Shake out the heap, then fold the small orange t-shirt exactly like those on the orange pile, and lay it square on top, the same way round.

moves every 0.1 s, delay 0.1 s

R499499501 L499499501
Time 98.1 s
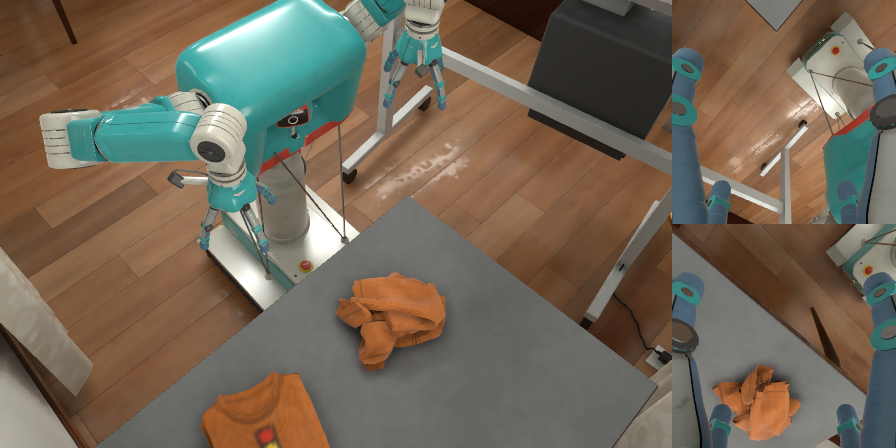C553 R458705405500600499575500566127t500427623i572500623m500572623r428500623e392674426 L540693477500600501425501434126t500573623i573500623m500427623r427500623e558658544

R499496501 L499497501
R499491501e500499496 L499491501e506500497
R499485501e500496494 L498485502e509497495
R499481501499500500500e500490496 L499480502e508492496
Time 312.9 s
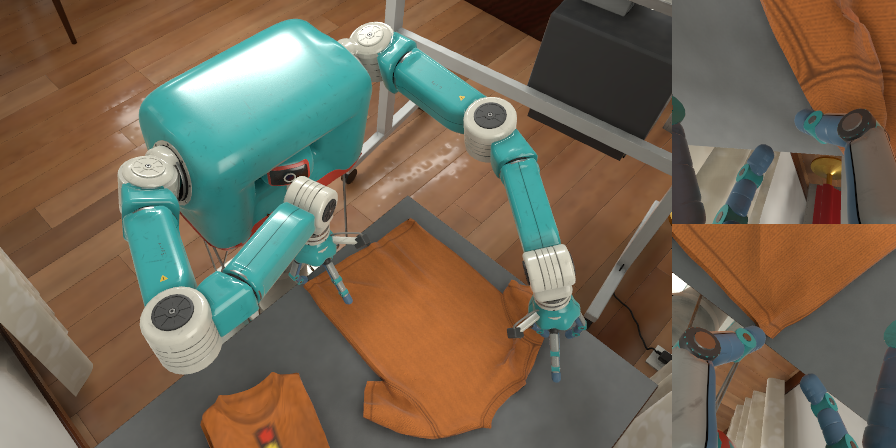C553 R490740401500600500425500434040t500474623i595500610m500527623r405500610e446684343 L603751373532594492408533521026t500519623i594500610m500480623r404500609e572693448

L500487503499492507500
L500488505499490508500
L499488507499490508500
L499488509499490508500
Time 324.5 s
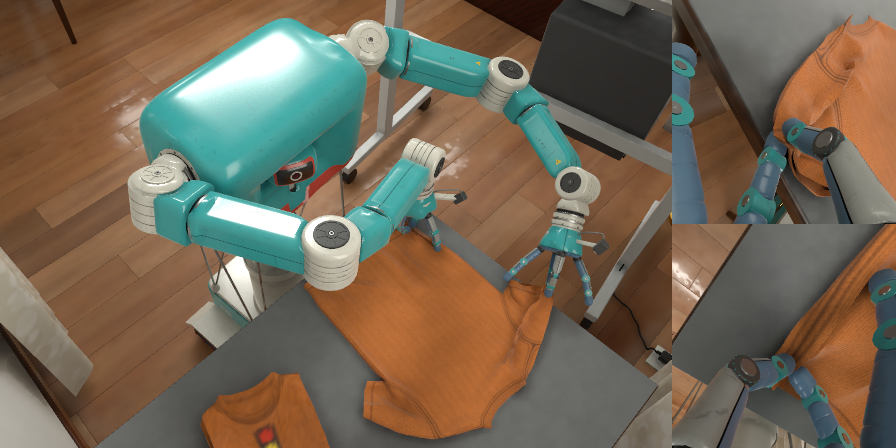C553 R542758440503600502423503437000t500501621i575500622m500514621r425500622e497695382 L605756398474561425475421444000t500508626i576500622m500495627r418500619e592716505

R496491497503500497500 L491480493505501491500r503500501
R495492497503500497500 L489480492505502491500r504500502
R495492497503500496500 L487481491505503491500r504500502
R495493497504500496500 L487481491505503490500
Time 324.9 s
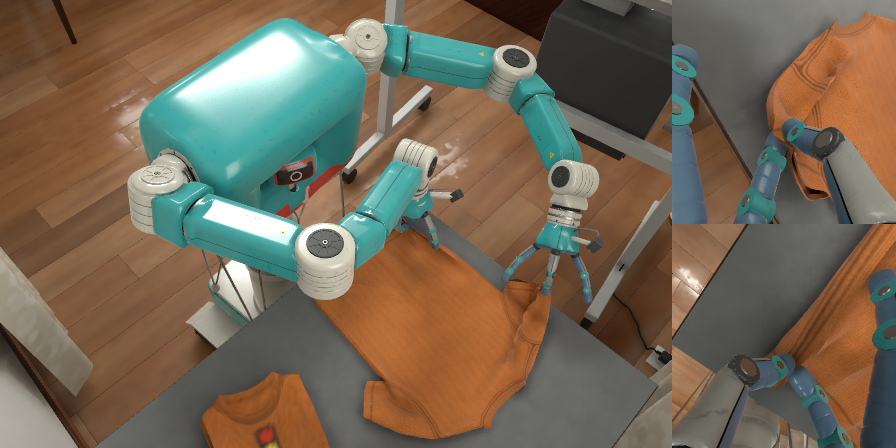C553 R540754439507600506423509437000t500501621i575500622m500514621r425500622e495694377 L601748395480569431464429439000t500508626i575500622m500495627r422500621e593706502

R495494497504500496500 L486482489505504490500r502500501
R494495497503501496500 L485483489506504490500
R494496497503500496500 L485485489506503490500
R495496497504500496500 L485487489506502490500e495477484
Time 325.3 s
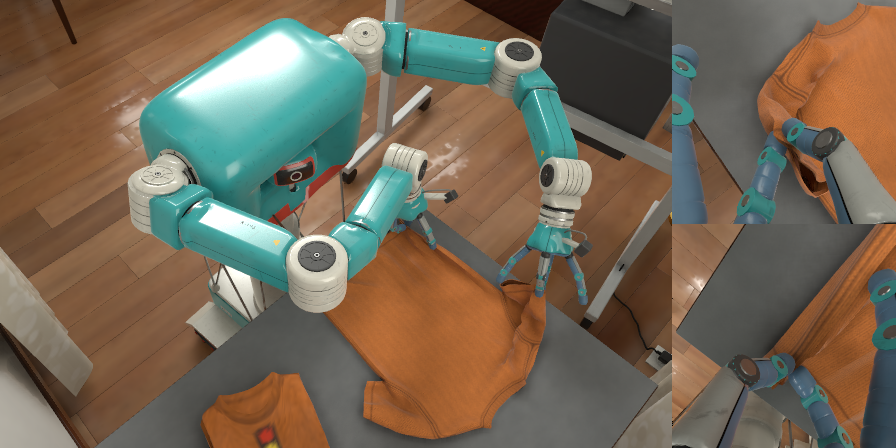C553 R538752438514598511424517438000t500501621i575500622m500514621r425500622e492693372 L595741390488577437450441437000t500507626i575500622m500495628r424500622e593698496

R495496497504500496500 L485489489506502490500e494479482
R494496497503500496500 L485489489505502490500
R495497497503500496500 L485491490505502491500
R495497497503500497500 L485492490506502491500
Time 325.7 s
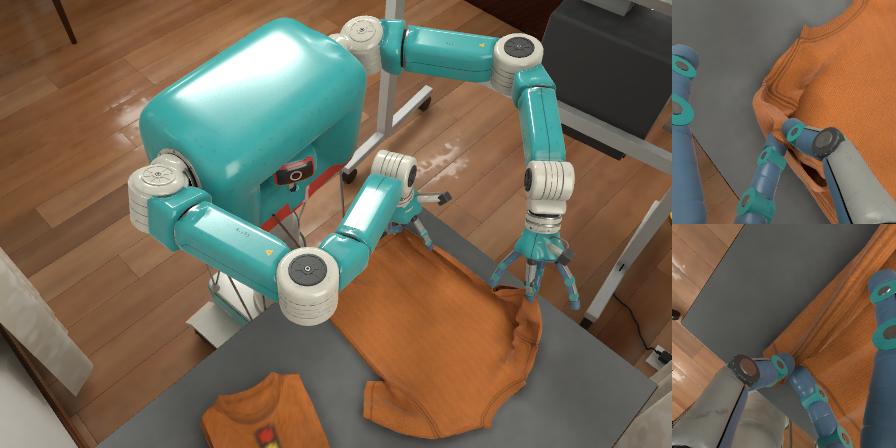C553 R537751436520597516425525439000t500501621i575500622m500514621r425500622e489694366 L590737386498583444441454434000t500507626i575500622m500495628r424500622e590689489

R495497497503500497500 L486494490506502491500
R495498497502500497500 L487494491505502492500
R496499497502500497500 L488495491504501493500
R497499498502500497500 L489496492503501494500
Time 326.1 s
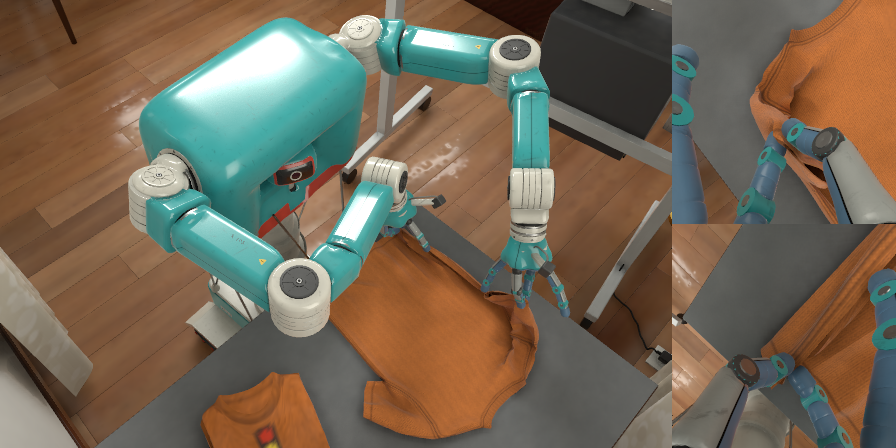C553 R535750435524595520426531440000t500501621i575500622m500514621r425500622e486695362 L584735381507587451434467433000t500507626i575500622m500495628r424500622e586684481

R497499499 L493498496502501496500
hold
L499499501
hold
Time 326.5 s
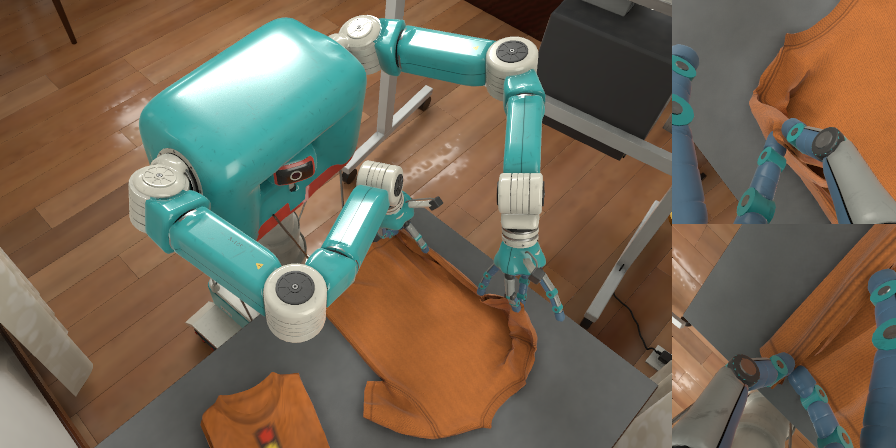C553 R534751434526594521427534441000t500501621i575500622m500514621r425500622e484696360 L582735380511587453432472433000t500507625i575500622m500495628r424500622e584682477

hold
hold
hold
L499498501
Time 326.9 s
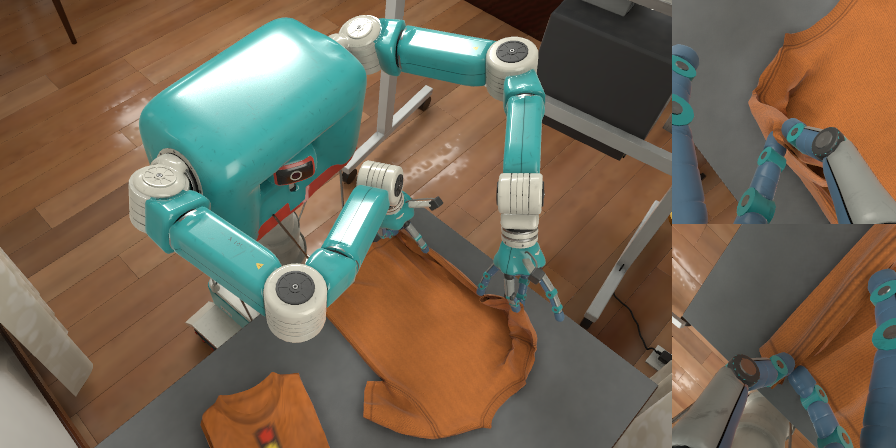C553 R534751434526594521427534440000t500501621i575500622m500514621r425500622e484696360 L582735380511587453432472433000t500507625i575500622m500495628r424500622e584682477

hold
hold
hold
R498498499501500498500 L494499496501500498500
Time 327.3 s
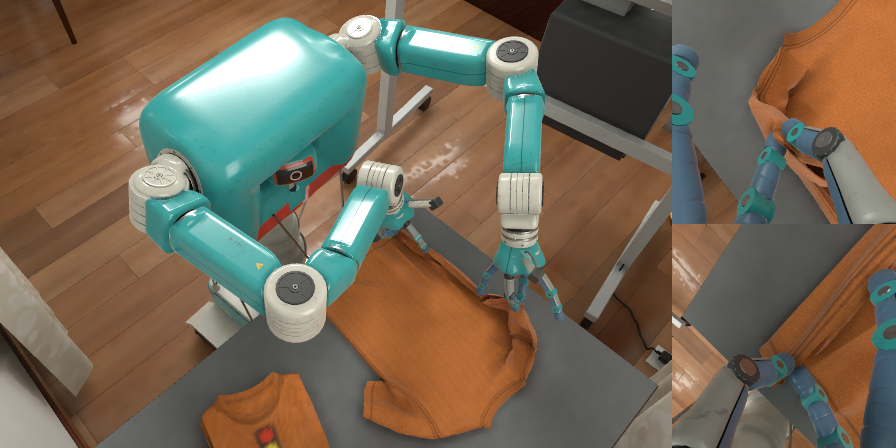C553 R534751434526594521427534440000t500501621i575500622m500514621r425500622e484696360 L582735380511587453432472433000t500507625i575500622m500495628r424500622e584682477

R495499497503500497500 L488499492503501497500
R493499495503500496500 L485500489504502496500
R494499496503500496500 L485501489503502495500
R494500496503500496500 L484502489503501495500
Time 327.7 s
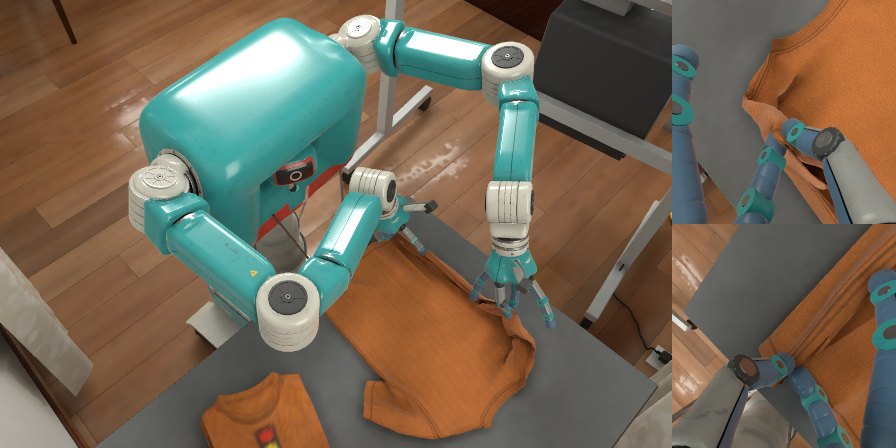C553 R533751433531592525429539442000t500501621i575500622m500514621r425500622e481697357 L577736376514589456429478433000t500507625i575500622m500495628r424500622e581681472

R493501495504500496500m500482490 L483502488504501495500
R493500495504500496500 L483503487504502495500
R493500495504500495500 L484505488504502495500
R493501495504500495500 L484506488503501496500
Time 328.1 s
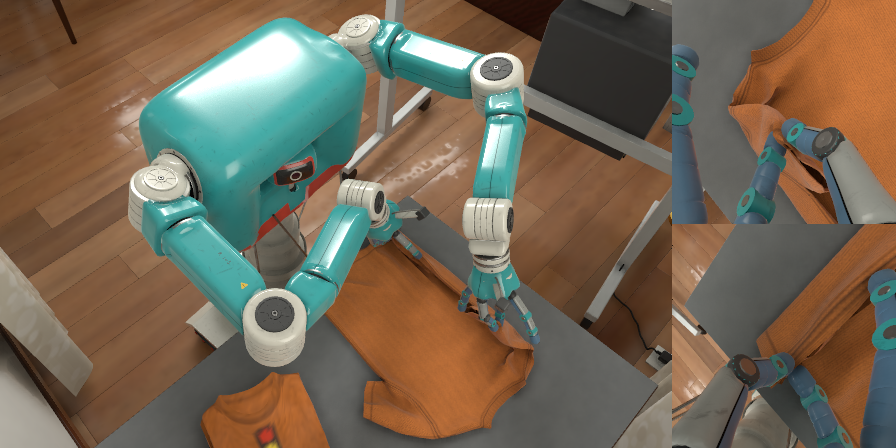C553 R530751431536588530432547444000t500501621i575500622m500514621r425500622e476700352 L571738371520590461426487434000t500507625i575500622m500495628r424500622e575681464

R492502495504500496500 L484506488502501497500
R493503496503500496500 L485509489502501498500
R493505496503500495500e487508491 L486510490502501498500
R493506496504500496500 L487511491
